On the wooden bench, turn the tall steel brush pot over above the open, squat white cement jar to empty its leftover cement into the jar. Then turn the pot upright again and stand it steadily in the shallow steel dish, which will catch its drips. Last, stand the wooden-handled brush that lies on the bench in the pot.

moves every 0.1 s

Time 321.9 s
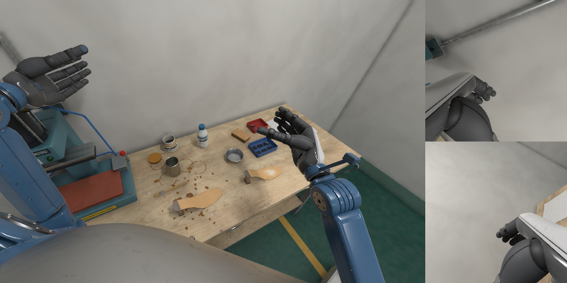C545 R552591367425483564562512577136t521485675i530648677m506649678r482650673l460647646e603663217 L403546387567482572562460433136t521515675i530352677m506351678r482350673l460353646e389653291

R501499498 L501498498
R501500498
R501504498e500505502 Le496501505
R501509499e500510502 L501498498e492502509
R501513499e500514503 Le488503513
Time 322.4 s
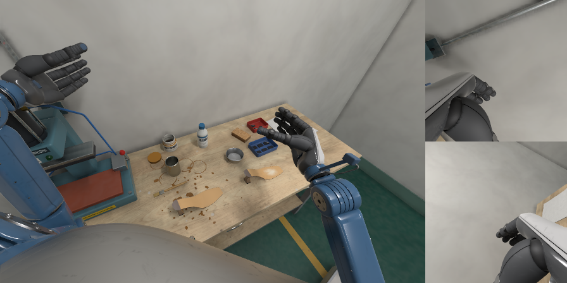C545 R552592367425484564562512577136t521485675i530648677m506649678r482650673l460647646e603663217 L403544387567482572562460433136t521515675i530352677m506351678r482350673l460353646e387651293

R501514499e500516503 Le486503515
R501517498e500519502 Le485503515
R501517498e500519502 Le485503515
R500517498e501518502 Le486503514
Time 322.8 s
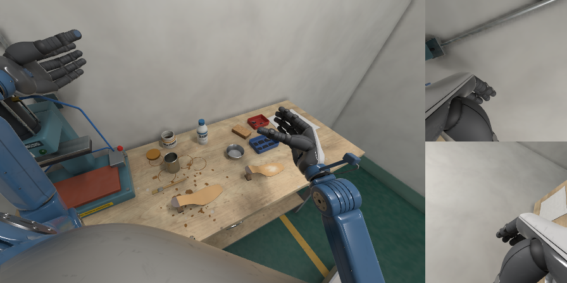C545 R552592367425483564562512577136t521485675i530648677m506649678r482650673l460647646e603663217 L403536387567482572562460433136t521515675i530352677m506351678r482350673l460353646e382645299

R500515498e501516502 Le488502512
R501511498e500513502 L500499498e491502509
R501507499e500508502 Le495502505
Re501503502 L501499498
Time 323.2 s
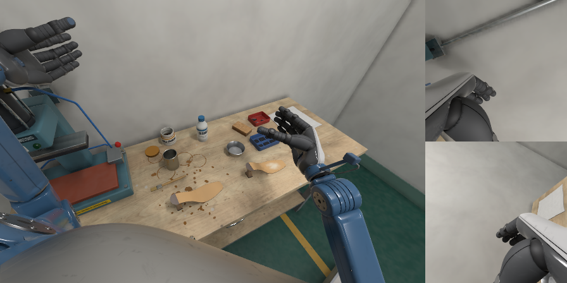C545 R552591367425483564562512577136t521485675i530648677m506649678r482650673l460647646e603663217 L403531387567482572562460433136t521515675i530352677m506351678r482350673l460353646e378640303

hold
hold
hold
hold
Ri501500500r500489502l500498501
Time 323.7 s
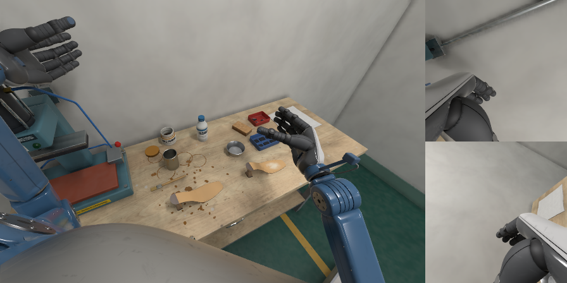C545 R552591367425483564562512577136t521485675i530648677m506649678r482649673l460647646e603663217 L403531387567482572562460433136t521515675i530352677m506351678r482350673l460353646e378640303

R501499498i502500500m502500500r500447494l502472509
Ri503500500m503500500r502412457l508428497
Rr504426428l510413459
Rr502465437l506443434
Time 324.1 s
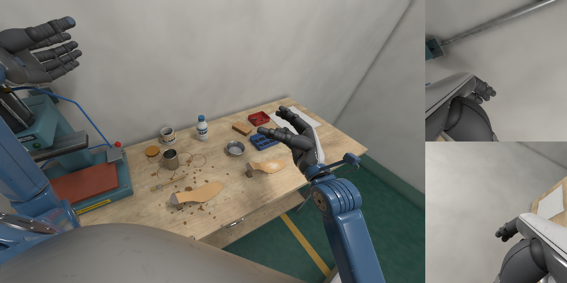C545 R552591367425483564562512577136t521484675i533648677m508649678r485557616l469560626e603663217 L403531387567482572562460433136t521515675i530352677m506351678r482350673l460353646e378640303

Rr501494469l502481447
Ri501500500r501499493l500501476
Rr501500497l501500497
R499500499t500503501i500494501m500497500r500501493l501501496
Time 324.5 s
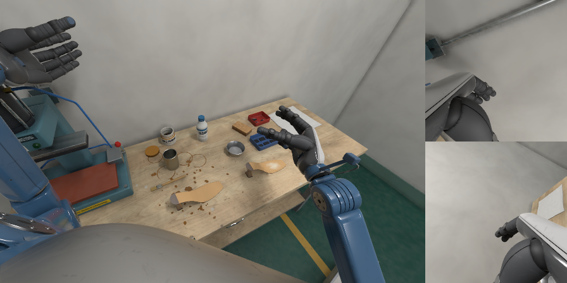C545 R552591367425483564562512577136t521484675i534648677m509649678r486556599l470554588e603663217 L403531387567482572562460433136t521515675i530352677m506351678r482350673l460353646e378640303

R495502500500499499500t500507502i500490501m500493500r500501494
R489506501500498498500t500510501i500488500m500490500
R482511503499498496500t500511501i500490500m500489500
R473517504498497495500t500510500i500490500m500489500
